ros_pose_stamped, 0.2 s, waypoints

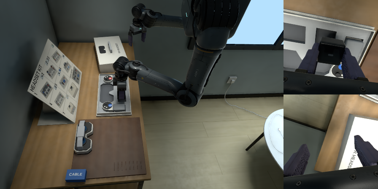R 300 -290 196, 0 0 -100, 77 64 0, 94. L 351 90 81, 0 0 -100, -18 98 0, 47. Base. Camera 247 823 882, -1 -68 -73, -99 -7 8
right_pose: {position: {x: 0.3001, y: -0.2903, z: 0.1961}, orientation: {x: 0.422, y: 0.906, z: -0.002, w: 0.001}}
right_gripper: {position: 0.0940}
left_pose: {position: {x: 0.3507, y: 0.0896, z: 0.0810}, orientation: {x: -0.090, y: 0.996, z: 0.002, w: 0.001}}
left_gripper: {position: 0.0471}
base: {forward: 0.0000, left: 0.0000, turn_left: 0.000}

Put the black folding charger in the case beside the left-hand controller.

right_pose: {position: {x: 0.3001, y: -0.2900, z: 0.1960}, orientation: {x: 0.422, y: 0.906, z: -0.001, w: 0.000}}
left_pose: {position: {x: 0.3497, y: 0.0753, z: 0.0740}, orientation: {x: -0.089, y: 0.996, z: 0.000, w: 0.001}}
left_gripper: {position: 0.0373}
base: {forward: -0.0002, left: -0.0001, turn_left: 0.000}
